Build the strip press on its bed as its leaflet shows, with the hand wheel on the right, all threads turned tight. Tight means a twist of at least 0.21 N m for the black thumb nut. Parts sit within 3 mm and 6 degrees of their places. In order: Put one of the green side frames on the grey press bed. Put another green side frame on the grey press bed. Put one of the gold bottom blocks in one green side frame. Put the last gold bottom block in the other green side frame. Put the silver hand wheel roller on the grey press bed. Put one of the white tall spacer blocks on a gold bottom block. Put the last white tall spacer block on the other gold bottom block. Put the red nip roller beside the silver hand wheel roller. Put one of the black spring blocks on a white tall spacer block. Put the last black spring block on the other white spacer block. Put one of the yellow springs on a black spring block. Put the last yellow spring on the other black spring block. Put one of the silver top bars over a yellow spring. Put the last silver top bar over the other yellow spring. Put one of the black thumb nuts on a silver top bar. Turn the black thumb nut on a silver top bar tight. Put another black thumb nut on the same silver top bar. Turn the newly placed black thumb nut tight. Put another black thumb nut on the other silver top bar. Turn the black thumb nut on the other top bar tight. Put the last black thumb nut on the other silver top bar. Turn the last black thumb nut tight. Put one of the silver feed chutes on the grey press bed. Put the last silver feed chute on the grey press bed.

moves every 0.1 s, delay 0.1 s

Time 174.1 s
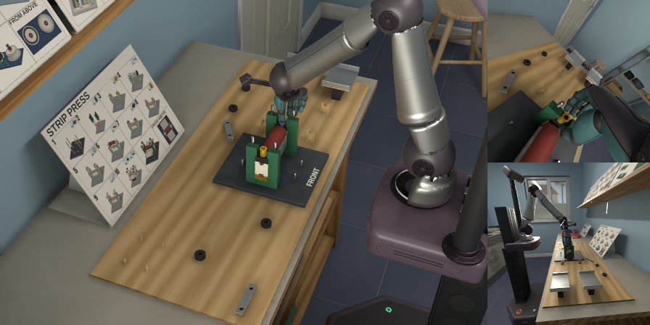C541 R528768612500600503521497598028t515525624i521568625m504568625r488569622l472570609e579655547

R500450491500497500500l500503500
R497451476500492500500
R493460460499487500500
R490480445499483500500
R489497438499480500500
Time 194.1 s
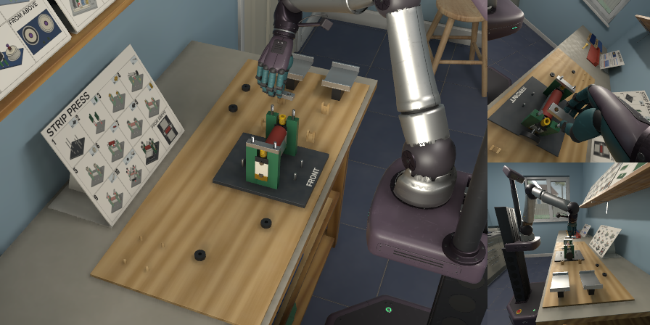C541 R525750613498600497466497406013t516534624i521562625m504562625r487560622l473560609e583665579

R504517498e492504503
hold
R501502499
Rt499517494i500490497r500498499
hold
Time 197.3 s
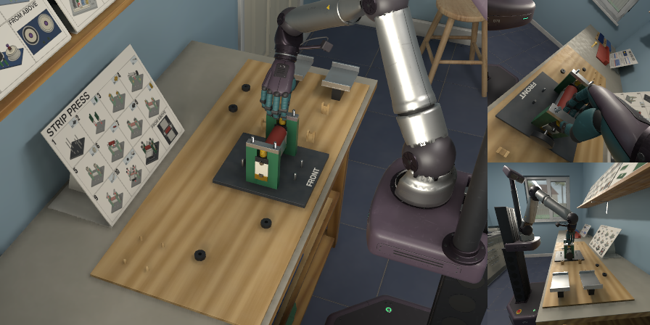C541 R527765611501600498468499405016t515532624i521563626m504563625r487562622l473560609e577668580

Rt500494500l500509500
Ri499502500
hold
hold
hold
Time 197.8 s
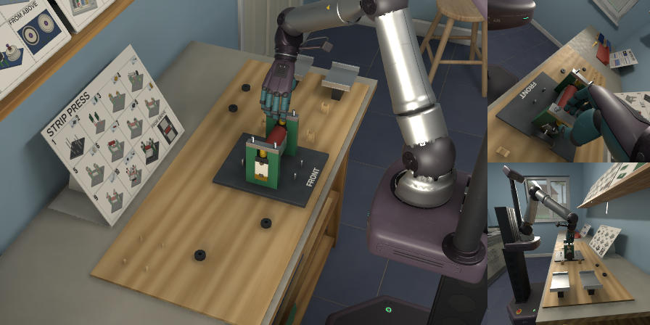C541 R527765611501600498468499405028t515526624i521568625m504568625r487569621l473570609e577668581

R501491499
R501483499
R500478499
R501480499
R500487500
R501493500
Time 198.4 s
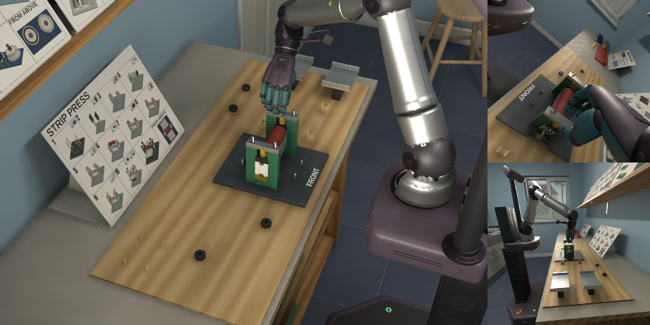C541 R527760611501600499468499405028t515525624i521568625m504568625r487569621l473570609e578666578

hold
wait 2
Rt500499501i500502501
Rt499491502i501511502m500506501r501495498l500499500
Rt499478502i502522502m500518502r502479485l503487495
Rt500471500i502531499m501530501r502473467l506471479
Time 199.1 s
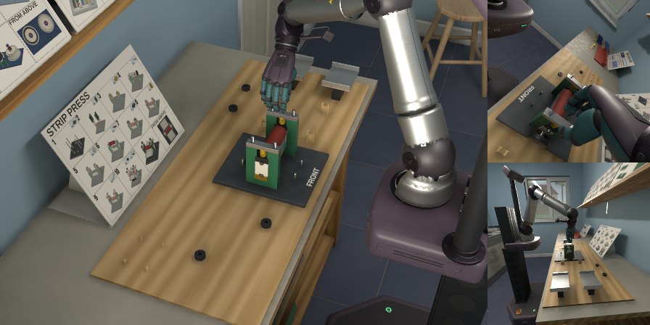C541 R527758611501600498468499405033t515523625i521572627m504570626r487568621l473570609e578665578

Rt501472497m502530499r502478454l506470461
Ri501515497m502520498r501491465l502485461
Rl500497473
Rl500502491
Rr500501495l501500495
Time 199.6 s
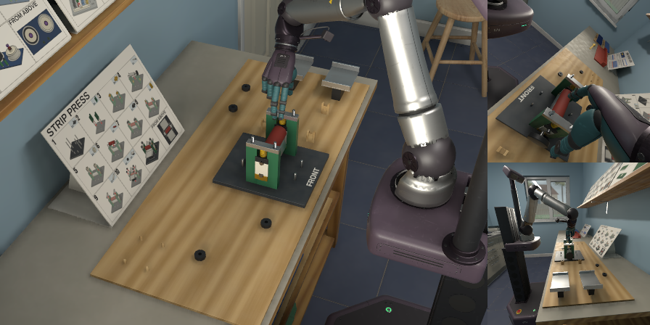C541 R527758611501600498468499405096t515489623i523605624m506606626r490539570l478539563e578665578

Rt500499500
Rr500500498l500500498
Rr500501499
hold
R499496496t500512501i500484501m500489499
R496489491500498500500
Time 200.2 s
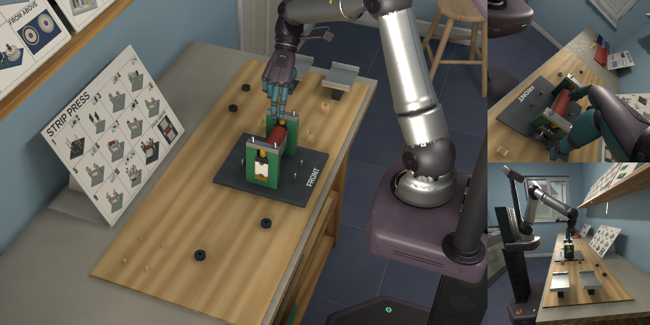C541 R527758611501600498468499405096t515488623i524606624m506606626r490540566l478539560e578665578

R489486478500496500500t500513501i500487500m500488500
R480489463500494500500t500510500i500489500m500487501
R473496449500492500500t500511500i500487500m500487500e496493482
R469499442500490500500t500511500i500488500m500488500e494494482
R468501439501490500500t500511500i500495500e492495483
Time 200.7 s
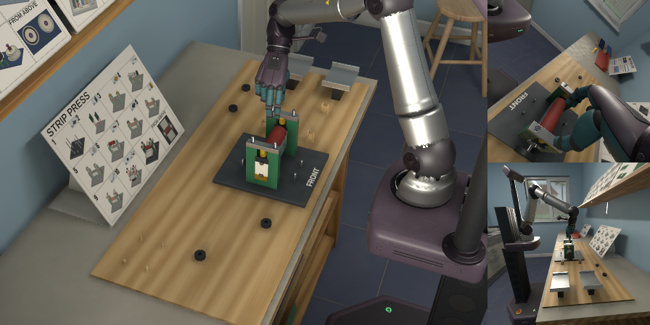C541 R521754601502600499474499404063t515506625i523582625m506586625r490540566l478539560e577663573

R468500439500490501500t500504500i500497500m500495500
R468500439500490501500t500503500i500499500m500496500
R469500440500490501500t500499500i501500500m500499500
R468500439500489501500t500506499i500497499m500497499r500500499l500500499
R468501439500490500500t500503500i500499500m500499500r500499500l501500500
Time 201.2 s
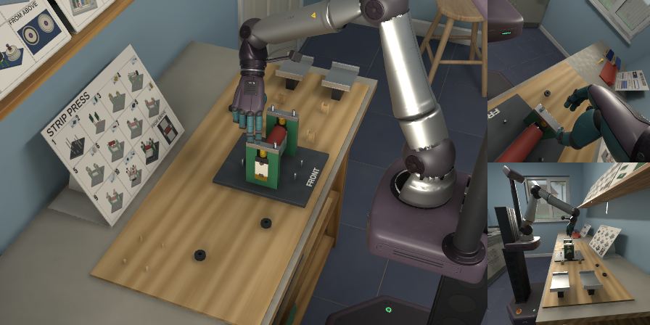C541 R507755575501600499489500401046t515515625i524576625m506577625r490540566l478539560e573661565

R468501439500490501500t500506500i499497500m500497500r500500499l501500499e480506491
R468501440500490501500t499500500i500501500m500500501r500500501l501500500e478508490
R469500440500490501500t500499500i500501500e474508484
R468500440500490501500m500501500l500500501e470510478
R468502440500490501500t500499500e467512473
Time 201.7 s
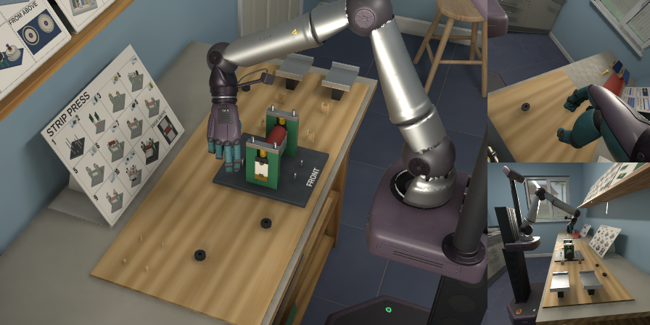C541 R491755546501600500506500400042t515519624i523575625m506575626r490540566l479539559e561665558

R469506441500490501500e466515469
R471515444500490501500e464519468
R474528449500491501500e463523467
R479542459500493501500e463526474
R485554471500495501500e466528482
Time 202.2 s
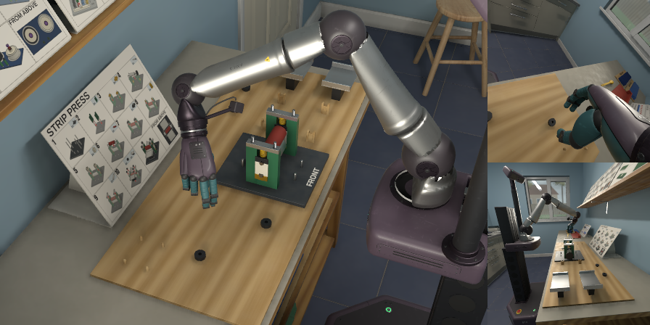C541 R478762522501600500520500402042t515518624i523575625m506576625r490540566l479539560e546673545

R492560484e470528485
R498562493e473529490
R500555498
R502543500
R502527501
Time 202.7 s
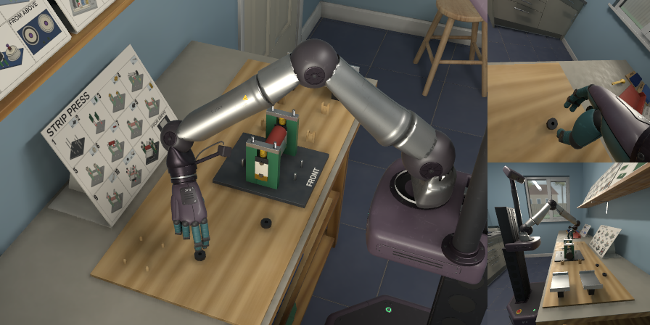C541 R474785516500600501523500403042t515518624i523575625m506576625r490540566l479539560e536683541

R502513501
hold
hold
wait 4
R501498501
hold
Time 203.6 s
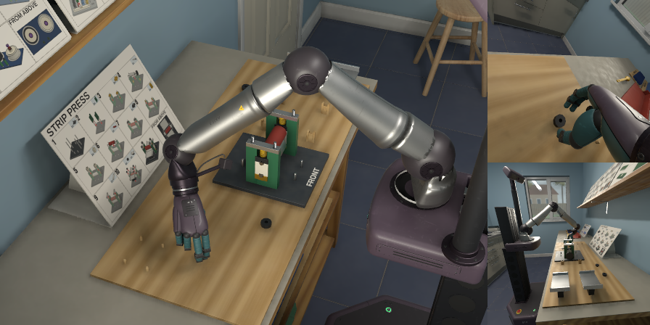C541 R474792516500600501523501403042t515518624i523575625m506576625r490540566l479539560e534686541

hold
hold
R502507501
R502514501499500500500
R502519501
R501518501
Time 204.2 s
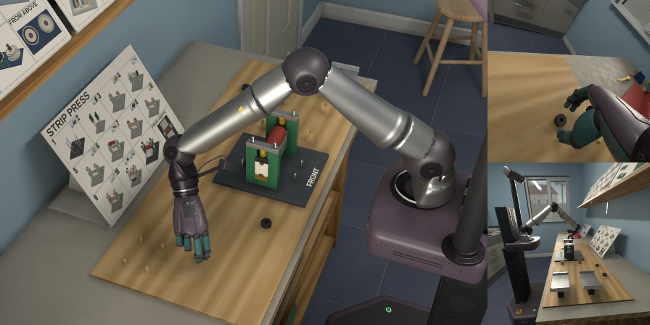C541 R475795516500600500523500403042t515518624i523575625m506576625r490540566l479539560e532688541

R501512501500500500500
hold
R501501500
Rt500506500i500495500m500494500
Rt500512500i500489500m500488500
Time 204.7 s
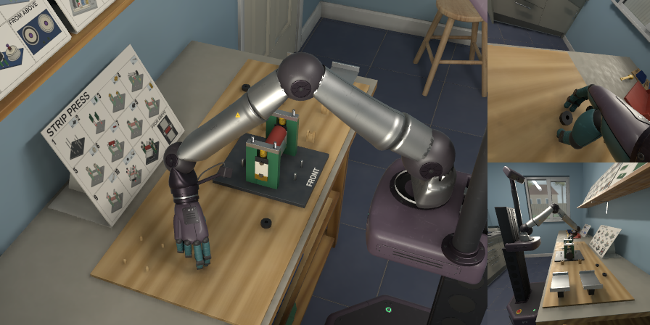C541 R475799516500600500523500403042t515518624i523575625m506576625r490540566l479539560e531690541

Rt500503500i500499500m500499500
Rt501514497i499494499m500494498r500500498l500500498
Rt502525492i499488497m499489496r500500497l500500497
Rt503533487i498482495m499483494r500500497l501500497
Rt503527489r500500497l501501497
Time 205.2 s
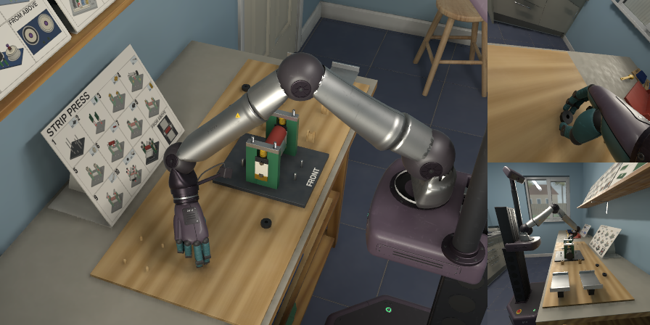C541 R475799516500600500523500403020t515532623i523567625m506566624r490540565l479539558e531690541

Rt503527489i498484495r500500497
Rt503525490r500500497l500500498
Rt502522492i498486496m500489496r500500497l500500498
Rt502520493i498488497m501490497l500500498
Rt502518494i498490497m501492497r500501497l500501498
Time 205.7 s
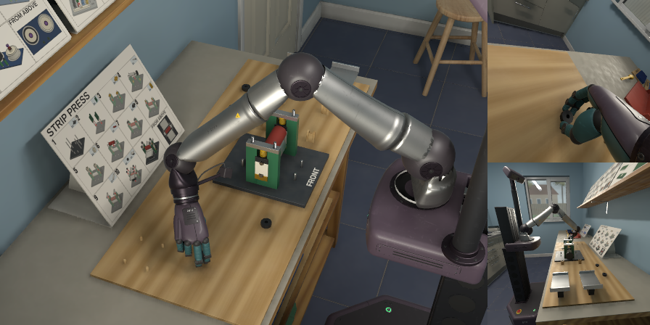C541 R475799516500600500523500403018t515532623i524566625m505565624r490540560l479540554e531690541

Rt501516495i498490497m500493497l500501498
Rt501514496i498491498m500493498r500501498l500501498
R501497501t501512496i499493498m500495498r500501498
R502488502
R504477506r499501499
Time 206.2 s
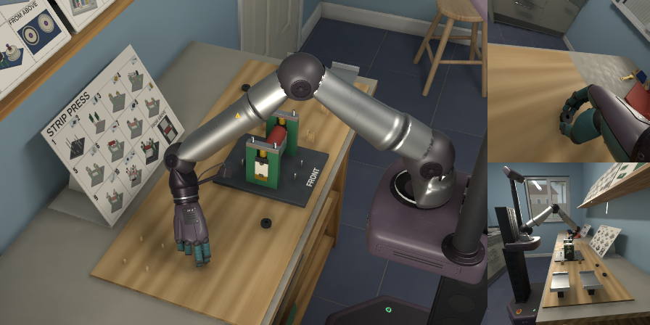C541 R475799516500600500523500403020t515531624i524566625m506565625r490541557l478541552e531690541

R510468519500498500500r499502499
R517464534500497500500t502514496i498492498m500494498
R523464547499496500500t502515496i498491498m500493498e521476520
R526465552499496499500t502516495e522478523
R526465554499495499500
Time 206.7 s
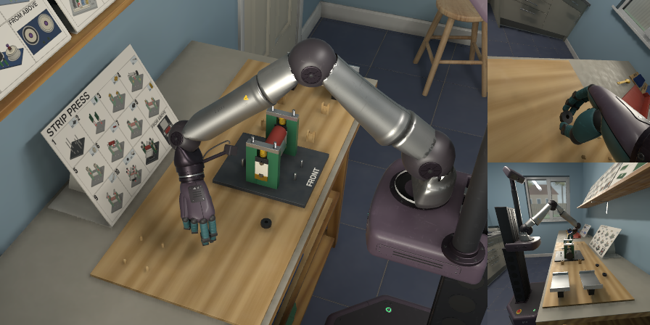C541 R479787526500600500526500403020t515531623i523566625m506565625r490543556l478542551e537681544

R526465554500495499500t502514495
R527465555500495499500t501513496i499492498m500494498
R527465554500495499500
R527466555499495499500t501512497m500495498
R527466554499495499500
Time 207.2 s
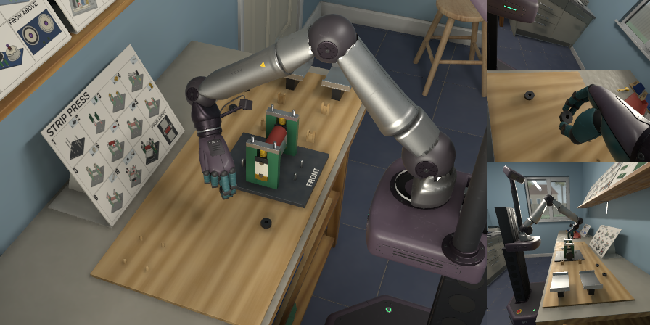C541 R491771551501600499534499406020t516531623i524566625m506565625r490543556l478542551e549672553

R527466555500495499500e517491517
R527466554500495499500i499493498
R526467553500496499500
R524472548500496499500t501511497m500496499
R517488535500497499500i499494498
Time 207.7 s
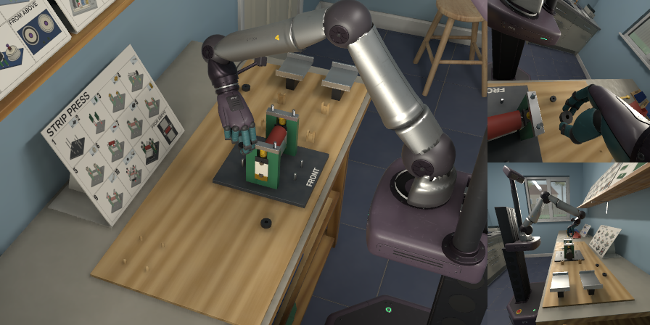C541 R501758572501600498540497408020t516531624i524566625m506565625r490543556l478542551e555669559

R511503521
R505510508t501510497
hold
hold
R501500500t501512496i499493498m500495498
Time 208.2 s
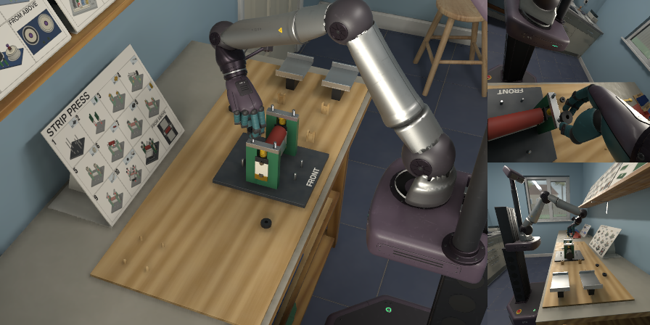C541 R506756582502600498542497409020t516531624i524566625m506565625r490543556l478542551e556669562

hold
hold
Rt501513496i498492498
Rt501514496m500494498
R501500500t502515496i498491498
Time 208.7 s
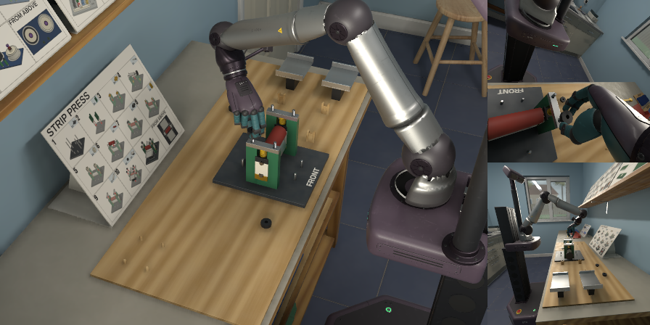C541 R506756582502600498542497409020t516531623i523566625m506565625r490543556l478542551e556669562

hold
hold
Rt501513496
Rt501512496i499492497m500495498
Rt501511497i499492498
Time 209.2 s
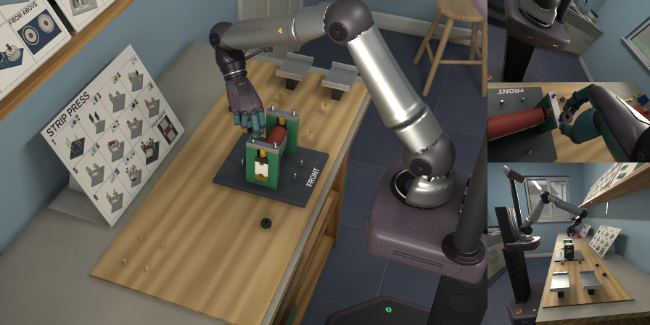C541 R506757582502600498542497409020t516531624i523566625m506565625r490543556l478542551e556670562

R501500499t500510497i499493498m500496498
R502500498501500500500t501512496
hold
hold
R501500500t501514496i499491498m500494498
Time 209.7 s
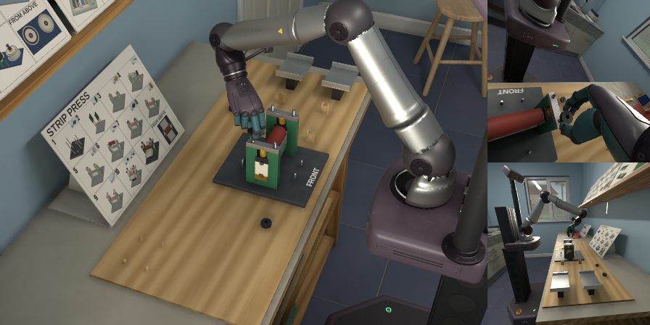C541 R506757581503600499542498409020t516531624i523566625m506565624r490543556l478542551e556669562

Rt501515495i499491497
Ri499490497m500493498
hold
R501501500
R501503500501500500500
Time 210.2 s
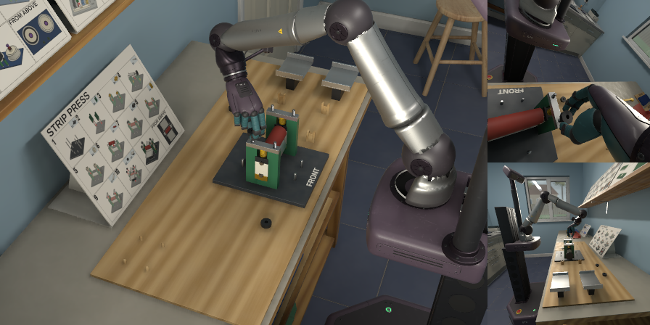C541 R506757581503600499542498409020t515531623i524566625m506565625r490543556l478542551e556669561

R501506500
R501507500
R501506500
hold
hold
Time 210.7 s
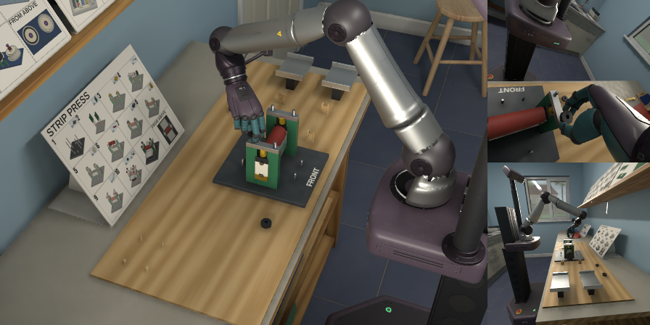C541 R506760581503600500542498409020t515531623i524566625m506565625r490543556l478542551e555670562

hold
R501502500
R501504500500503500500
R501505500501522500500
R501502500501545500500
R502500500502561500500e528480494
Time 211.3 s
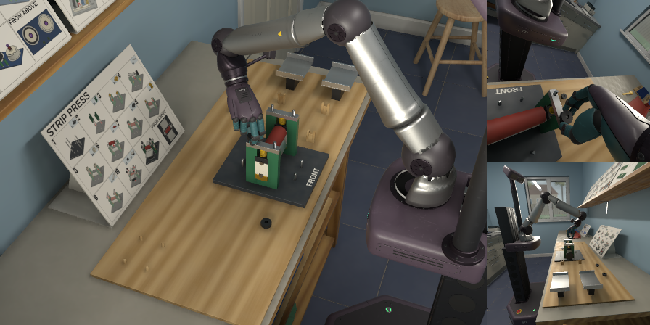C541 R506761581503600500530499405019t515531623i524566625m506565625r490543556l478542551e555670562

R501500500501564500500t501511497i499494498m500496498
R501500500501546500500t501504499i500498499m500499499
Rt500499500i500501500m500501500
Rt500497500i500503500m500503500
R501500500500501500500t500496500i500505500m500505500
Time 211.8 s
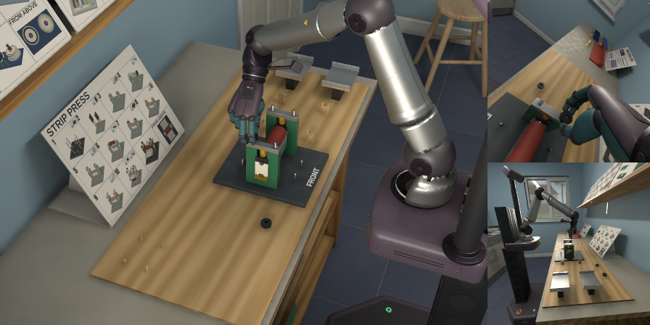C541 R506761581503600499463501407023t515528624i524567625m506566624r490543556l478542551e565663558

R501499500t500484500i500515500m500514500r500498504l500499502
Rt500486501i500512501m500512501r500499504l501498505
Rr500498507l500499504
Ri500501500r500500504
Rm500501500r500500503l500500502
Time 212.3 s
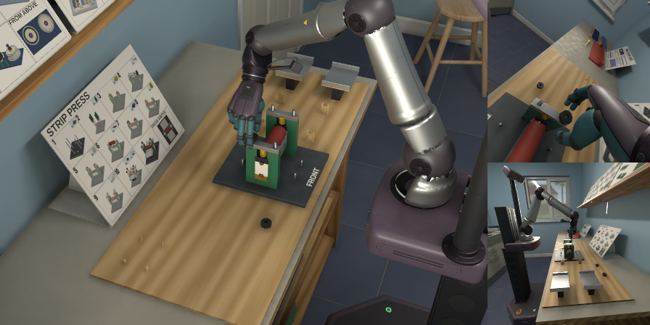C541 R506761581503600499463501407051t515514625i524581626m507579625r490541562l478540555e565663558

Rr500500502
Rr500500502
R501500499r500500502l501500502
R500501493501500502500r500500502
R499501486501500503500
R501500481r500499501l500499501
R505500480
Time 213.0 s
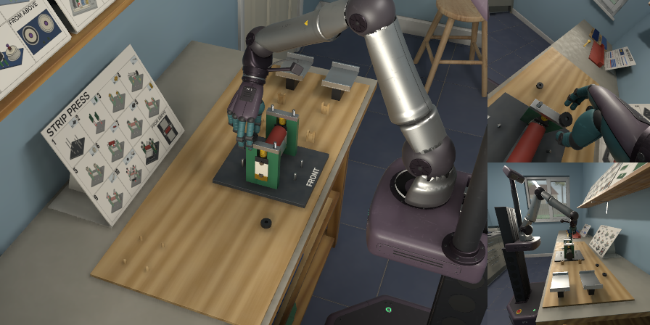C541 R506762580502600500463501407052t515513625i524580625m507580625r490541566l479540559e566662557

R506500481
R504500482
R498500483t502506500
R492500486t501508499
R487500490t499510499
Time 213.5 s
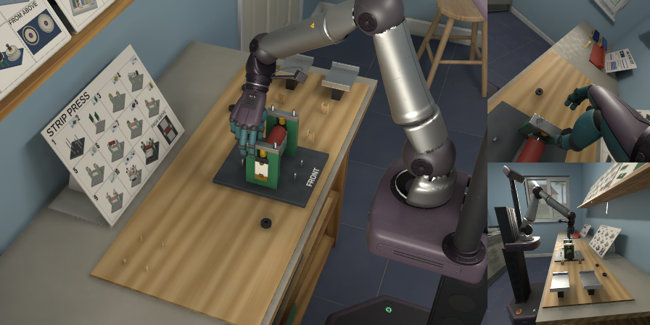C541 R507762572501600500462501407058t518507625i524580625m507580625r490540566l478539559e569660553

R485499495t496510499
R484499502t493507499
R485499508t490505500
R490499514t488501500
R496500517t490495500
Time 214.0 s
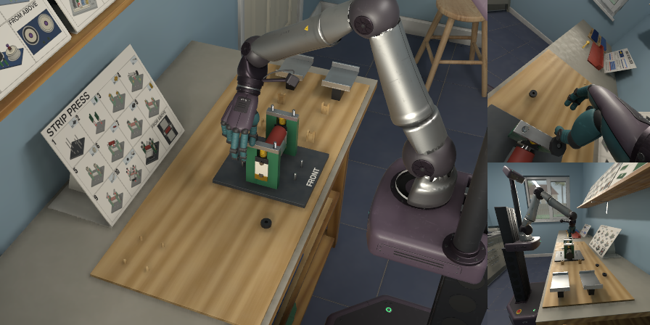C541 R500761570501600500462500407042t517523623i524580625m507580625r490540566l478539559e565661554

R504501517t494492501
R509501514t498490501
R514500510t501489501
R517500505t504490501
R518500498t506492501
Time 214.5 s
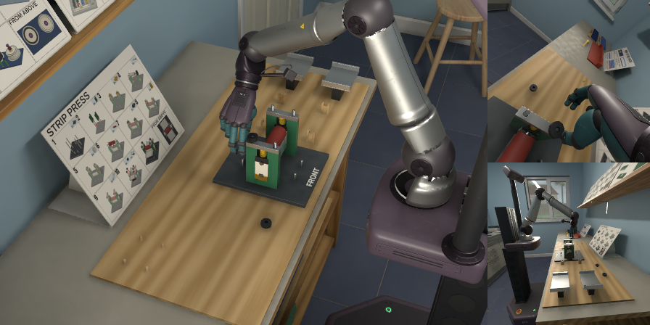C541 R502762576501600500463500407050t507515624i524580625m507580625r490540566l478539559e565662556

R516500493t508496501
R511500488t509500501
R506499485t509504500
R499500485t507506500
R493499486t505509500
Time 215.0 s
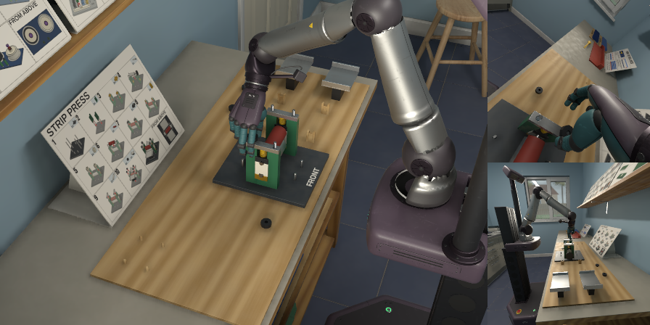C541 R507762573501600500463501407060t516505624i524580625m507580625r490540566l478539559e568660553

R488499491t501510500
R485499496t498510500
R484500502t495509500
R485500508t493506500
R490501514t491501500
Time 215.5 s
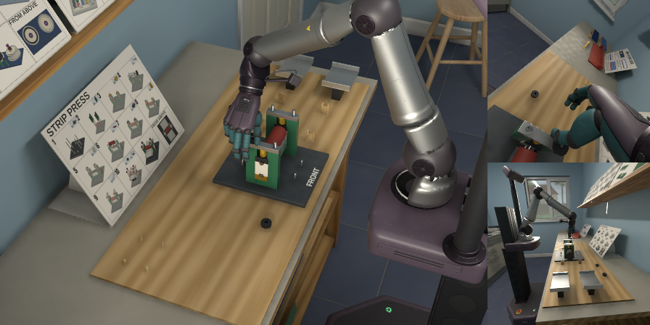C541 R503762570501600500462500407048t526517624i524580625m507580625r490540566l478539559e566660553

R496501517t489496500
R503501518t487491500e499503510
R509501517t489486501
R515501512t494483501
R517500506t499484501
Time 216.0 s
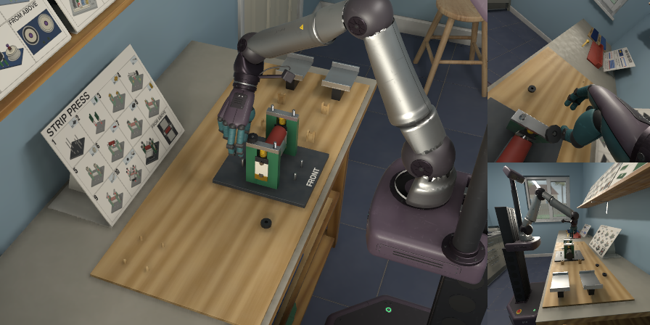C541 R501762575501600500463501407045t508520623i524580625m507580625r490540566l478539559e565662556

R514500502t504488500
Rt506493500
Rt506500501
Rt505505501
Rt503507501
